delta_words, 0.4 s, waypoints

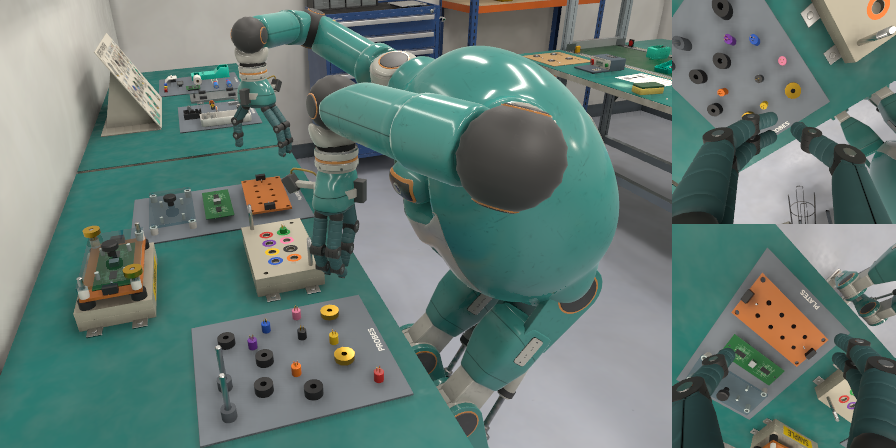R -185 408 1176, 0 100 0, 87 0 -49, 110, tips 0 -64 146, 12 63 147, -12 63 147. L -15 428 696, -2 100 -6, 41 6 91, 14, tips 0 16 146, 12 -15 146, -12 -15 147. Base. Camera 1347, -2 46 89, 100 5 0

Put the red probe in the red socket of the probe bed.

R right 0 tipaway 0 open 1t500500500i500500500m500500500 L right 37 down 17 near 88t500500500i500500500m500500499
